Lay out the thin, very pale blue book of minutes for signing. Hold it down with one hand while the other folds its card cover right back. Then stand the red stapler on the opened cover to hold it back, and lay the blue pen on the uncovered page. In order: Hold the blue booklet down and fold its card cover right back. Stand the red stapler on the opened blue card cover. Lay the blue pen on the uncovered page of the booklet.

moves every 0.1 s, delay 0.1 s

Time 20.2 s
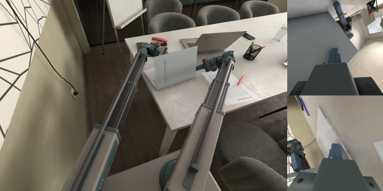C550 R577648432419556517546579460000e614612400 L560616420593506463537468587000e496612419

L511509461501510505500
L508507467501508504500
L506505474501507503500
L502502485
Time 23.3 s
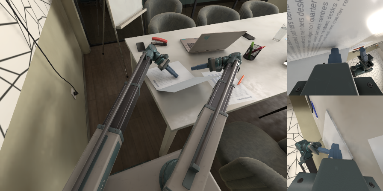C550 R585640432414545525535587465000e625612395 L556648418575556466554475580000e502612415

R524488495504504504500
R519492495502503502500
R510495497
R503497499
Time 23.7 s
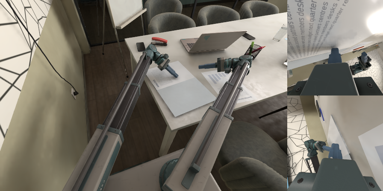C550 R594637430414539532529590468000e632612391 L556648418575557466555475580000e502612415

R499498499500500500500
hold
R500498499
hold
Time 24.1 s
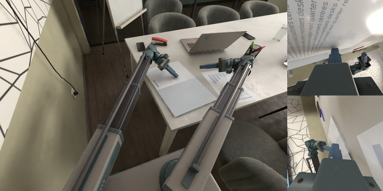C550 R594637430413539532529590468000e632612391 L556648418575557466555475580000e503612415

hold
R500497499
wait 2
R499498499
hold
R494499505501501499500 L499498503503499498500
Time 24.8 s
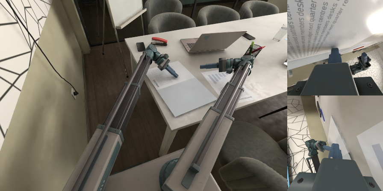C550 R595637430413539532529590468000e632612391 L556648418575557466555475580000e503612415

R486500515501502499500 L497494510508497495500
R477500525501504498500 L494490518512494491500
R472500531502505497500 L492487524516492489500
R467501536503506497500 L489485532520489489500
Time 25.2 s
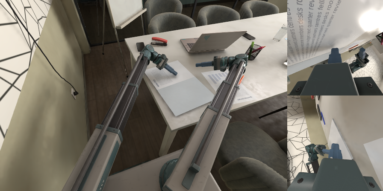C550 R588638437415540535529590468000e627612394 L555646423582553478547461579000e499612413

R461501542504507496500 L486483539524487489500
R458500546506508495500 L483481544527485491540
R458499548507509495500 L480481548529484494500
R460499548508510494500 L477482548530484498500
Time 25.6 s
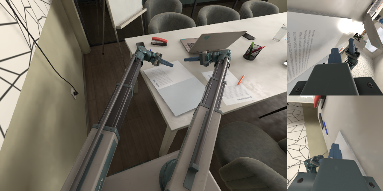C550 R571639456422542546532590471000e610612403 L549639441589543512526429566000e489612409

R464498549510510493500 L474484547530483502500
R470497549512509491500 L471488542530484507500
R478496549513509489500 L468492537529486513500
R486495549514509487500 L466496532528488517500
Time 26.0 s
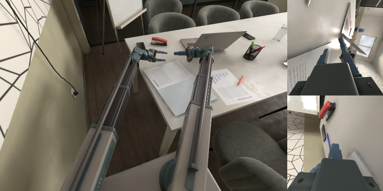C550 R557639477434543562539590479000e591612413 L537635460580536548520408535040e483612405

R494494549515509484500 L466498528526490521500
R500494548515509482500 L466499523524492524500
R504493546515508481500 L466500519522494526500
R507493544514507479500 L467501515520495527500
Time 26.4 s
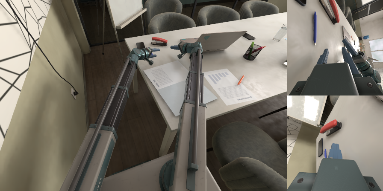C550 R555638498452541578557582492000e579612423 L523635471561536571547412505040e481612403

R510493542514507477500 L468501511518497528500
R510493540513505475500 L470502508516498530500
R511494537511504472500 L470502506515499531500
R510495535510502471500 L472501504513500531500
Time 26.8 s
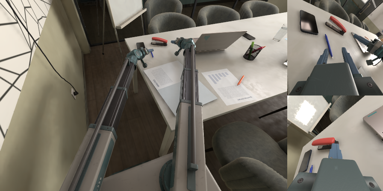C550 R559636516472538588581559501000e571612434 L510636476542539582579440488040e480612400

R508494533509501469500 L471501503512501531500
R506493529507500470500 L475500502510501529500
R504493524506500474500 L478498502508501525500
R504493518504500480500 L484497500506501519500
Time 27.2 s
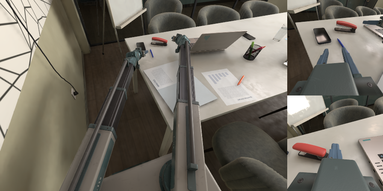C550 R562635529488536593598519505000e565612445 L499637477526540588596482480040e479612398

R501494512503500486500 L488497500504501513500
R500495506502500492500 L494497499502500508500
R500496502501500496500 L497498499
hold
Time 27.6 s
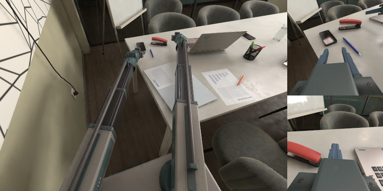C550 R563634535495534594600500506000e561612450 L495637478520540590598500478040e478612397

hold
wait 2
R498507502495501500500
R495517504491502500500
R492521506488502500500
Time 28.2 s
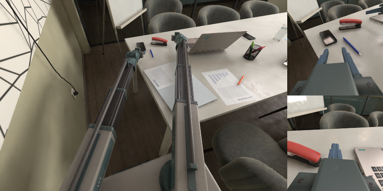C550 R562635535495536593600500505000e561612451 L495637478520540590598500478040e478612397

R491520505488501500500
R489517502490500499500
R487512499492498499500
R485505497496495500500
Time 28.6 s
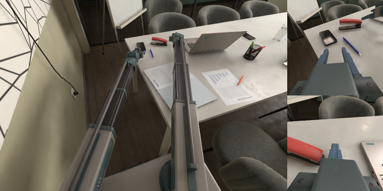C550 R559644537497551586600500504000e557612458 L495637478520540590598500478040e478612397

R484500497499491500500
R484498494500489500500
R485497489500488500500
R486497484500487500500
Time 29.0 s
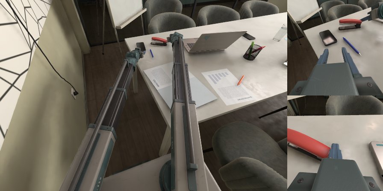C550 R553647536488554583599500515000e557612458 L495637478520540590598500478040e478612397

R489497482500488500500
R490497482500488500500
R487497481500488500500
R487497481500488500500
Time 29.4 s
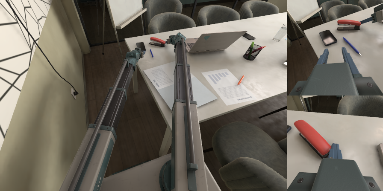C550 R548647529473554579595500532000e560612454 L495637478520540590598500478040e478612397

R487497481500488500500
R489497482501492500500
R489497482501495500500
R488497483
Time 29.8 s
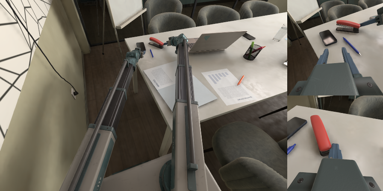C550 R543647521461554575589500546000e562612450 L495637478520540590598500478040e478612397

R488497484500499500500
R487497484500499500500
R489496485
R497491489503500502500
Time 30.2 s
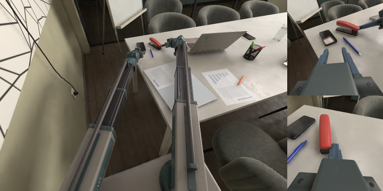C550 R538646515459554574587500549000e559612443 L495637478520540590598500478040e478612397

R504483494507502504500
R503473500511504506500
R495467505514506507540
R486471510512509505540
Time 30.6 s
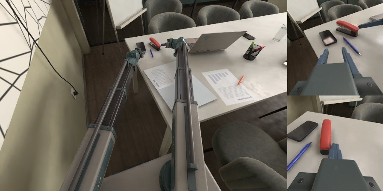C550 R538641512459545579589500546000e559612438 L495637478520540590598500478040e478612397

R481480514508511503540
R480488512505509502540
R484492507502506501540
R490495502501503500540 L500497499
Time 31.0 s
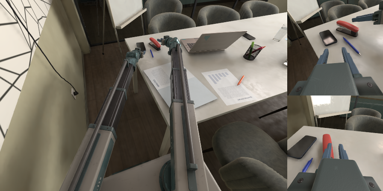C550 R531633518468533589594500534028e548612437 L495637478520540590598500478040e478612397

R496497500501501500530
hold
hold
R495499501499494500500
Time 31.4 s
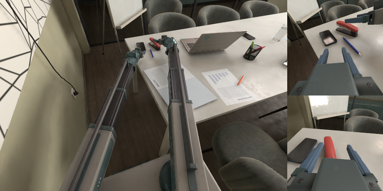C550 R529632519470532590595500532072e545612437 L495637478520540590598500478040e478612397

R490501504499489499500
R486503509498485499500
R483506511496485498500
R486512511494489497500
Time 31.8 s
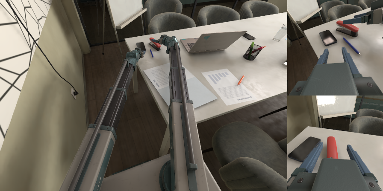C550 R524634521456534583588500547072e549612445 L495637478520540590598500478040e478612397

R490517509492494495500
R494516506492497495500
R496513504493499496500
R497512502494500496500
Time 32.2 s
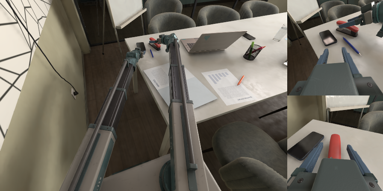C550 R521640525452545575584500554072e548612452 L495637478520540590598500478040e478612397

R498511502494501496500
hold
R499500500499500499500
hold
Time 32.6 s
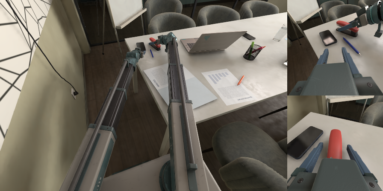C550 R520645526455552572585500553072e546612455 L495637478520540590598500478040e478612397

R499498499500500500460
R500497499500500500460
R500497499500500500460
R500497499500500500460
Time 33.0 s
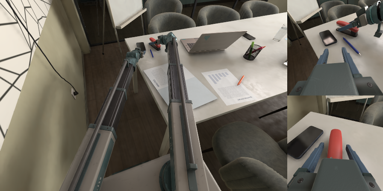C550 R520646526455553572585500553060e546612456 L495637478520540590598500478040e478612397

R499497499500500500460
R499497499500500500462
hold
hold
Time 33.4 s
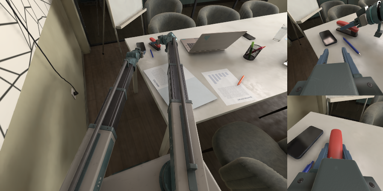C550 R520646526455553572585500553036e546612456 L495637478520540590598500478040e478612397

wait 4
R499495499 L499495499
R499492499 L499492499
R500491499 L499491499
hold
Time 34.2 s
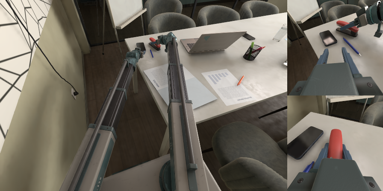C550 R520646526454553572585500553035e546612456 L495637478520540590598500478040e478612397

R500496499
hold
hold
R504493488502497501500
R509489477504495503500
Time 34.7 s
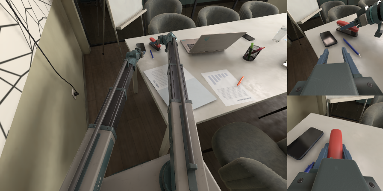C550 R520646526454553572585500553035e546612456 L495637478520540590598500478040e478612397

R512486471504494504500
R511486470505493504500
R512484468506493504500
R513481464507492505500
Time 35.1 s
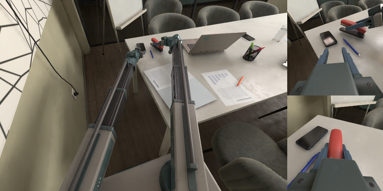C550 R524642516446547570580501560035e554612446 L495637478520540590598500478040e478612397

R516479457507492505500
R518478451508492506500
R519479445507491505500
R520482441506491505500 L500498499
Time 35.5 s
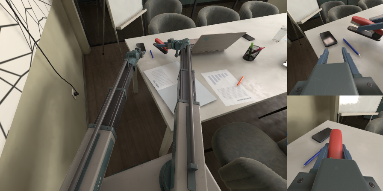C550 R532633496434534567571500570035e569612426 L495637478520540590598500478040e478612397

R519486439504492504500 L502499499
R518489438503492503500 L505501500499499500500
R516492437502492502500 L509504501497498500500
R514494436501492501500 L513507502496497500500
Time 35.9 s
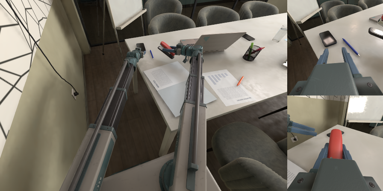C550 R540629473426527561564499577035e578612410 L496638478519541589598500479040e479612397

R512497436500492501500 L515508503495496500500
R511499436499492500500 L517508504495494500500
R510501436499492499500 L518508504495493501500
R509502436499492498500 L518507504496492501500
